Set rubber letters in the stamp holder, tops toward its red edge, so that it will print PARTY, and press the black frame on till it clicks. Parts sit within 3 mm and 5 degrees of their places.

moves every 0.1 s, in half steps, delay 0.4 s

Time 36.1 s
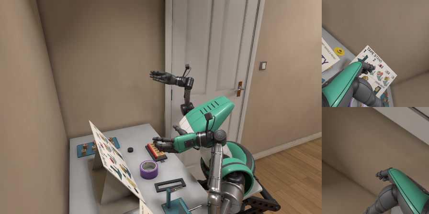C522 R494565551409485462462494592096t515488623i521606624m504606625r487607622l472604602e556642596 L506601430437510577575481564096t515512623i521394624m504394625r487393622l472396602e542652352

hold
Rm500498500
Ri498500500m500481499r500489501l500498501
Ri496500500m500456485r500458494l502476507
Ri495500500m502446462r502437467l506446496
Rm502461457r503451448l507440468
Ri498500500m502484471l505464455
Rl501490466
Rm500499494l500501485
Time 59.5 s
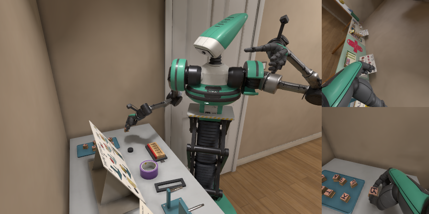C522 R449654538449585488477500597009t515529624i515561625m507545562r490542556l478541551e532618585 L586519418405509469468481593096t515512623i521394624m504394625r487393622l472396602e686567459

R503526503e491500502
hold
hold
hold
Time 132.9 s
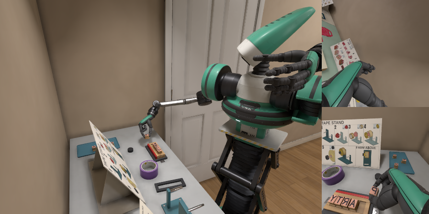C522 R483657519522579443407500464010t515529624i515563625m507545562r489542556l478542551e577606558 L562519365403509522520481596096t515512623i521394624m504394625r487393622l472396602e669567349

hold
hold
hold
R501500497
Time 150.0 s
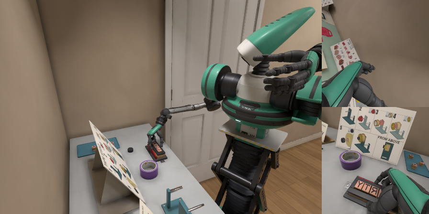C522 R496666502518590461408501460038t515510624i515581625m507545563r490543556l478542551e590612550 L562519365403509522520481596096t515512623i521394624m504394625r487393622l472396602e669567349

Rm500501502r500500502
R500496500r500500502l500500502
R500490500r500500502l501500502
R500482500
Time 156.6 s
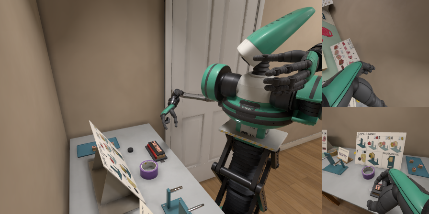C522 R518631502526579444409501460031t515515624i515578626m506543574r490540566l478539560e610605547 L562519365403509522520481596096t515512623i521394624m504394625r487393622l472396602e669567349

done
